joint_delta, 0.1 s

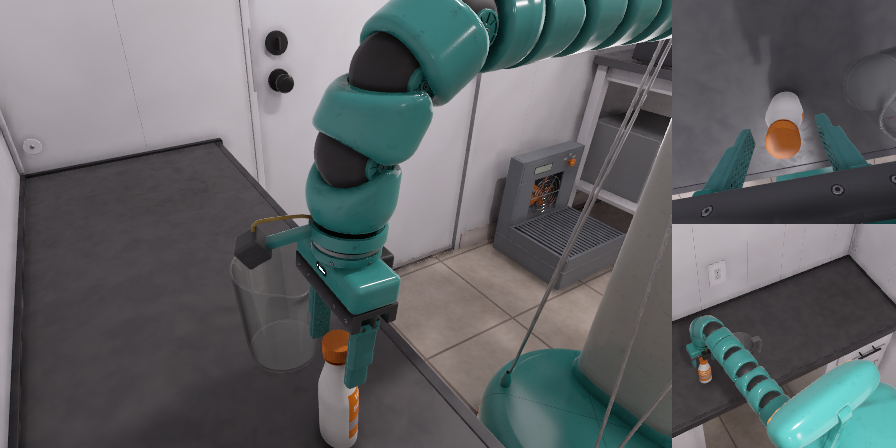R joints -51 31 22 -1 -2 -28 6, 761 24 875, 9 0 -100, 0 -100 0, 65. Torso joints 654. Camera 925 317 1234, -41 -74 -53, -87 49 -1

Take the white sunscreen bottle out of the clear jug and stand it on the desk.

hold
